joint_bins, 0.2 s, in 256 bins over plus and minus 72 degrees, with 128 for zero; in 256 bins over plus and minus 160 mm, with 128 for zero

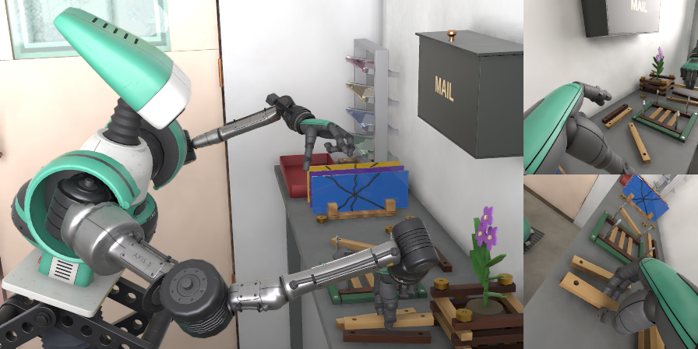R joints 86 37 -40 59 98 -101 -77, 632 -236 56, -1 11 -99, -11 99 11, 14, tips 16 33 124, 23 62 125, 6 63 125, -10 43 56, -22 42 51. L joints 5 71 33 107 128 -58 -15, 524 318 178, 10 -70 -70, -85 30 -42, 96, tips 15 12 123, 24 -105 124, 6 -106 125, -10 -40 66, -21 -39 60. Torso joints 91. Base. Camera 552 -1305 641, -11 95 -29, 99 10 -4

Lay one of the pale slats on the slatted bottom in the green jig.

116 138 133 160 127 145 159 2 128 128 128 128 128 128 128 128 128 128 128 128 128 128 128 128 128 128 128 128 128 128 255 128 128 128 128 128 128 128 128 128 128 128 128 128 128 128 128 128 128 128
